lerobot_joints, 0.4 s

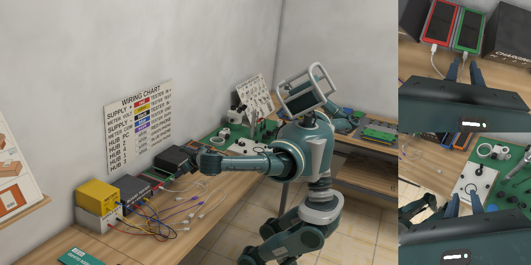R joints 115 119 -81 130 -63 82 -19, 292 -390 259, 54 39 -74, 59 -81 -1, 26. L joints 104 52 -120 114 -134 55 82, 548 237 85, 66 2 -75, 2 -100 -1, 26. Torso joints 292. Base. Camera -373 1605 1087, 46 -78 -43, -85 -53 4
{"right_j1.pos": 115.2, "right_j2.pos": 119.0, "right_j3.pos": -81.0, "right_j4.pos": 129.7, "right_j5.pos": -63.2, "right_j6.pos": 82.4, "right_j7.pos": -19.4, "right_grip.pos": 24, "left_j1.pos": 104.2, "left_j2.pos": 52.4, "left_j3.pos": -120.4, "left_j4.pos": 113.9, "left_j5.pos": -134.4, "left_j6.pos": 55.1, "left_j7.pos": 81.9, "left_grip.pos": 23, "t1.pos": 291.8, "forward.pos": 0.0, "left.pos": 0.0, "turn_left.pos": 0.0}

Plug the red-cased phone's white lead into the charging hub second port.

{"right_j1.pos": 115.0, "right_j2.pos": 119.8, "right_j3.pos": -82.2, "right_j4.pos": 130.2, "right_j5.pos": -63.8, "right_j6.pos": 81.5, "right_j7.pos": -20.2, "right_grip.pos": 24, "left_j1.pos": 101.6, "left_j2.pos": 49.4, "left_j3.pos": -117.7, "left_j4.pos": 116.7, "left_j5.pos": -135.4, "left_j6.pos": 72.8, "left_j7.pos": 100.1, "left_grip.pos": 23, "t1.pos": 298.8, "forward.pos": 0.0, "left.pos": 0.0, "turn_left.pos": 0.0}
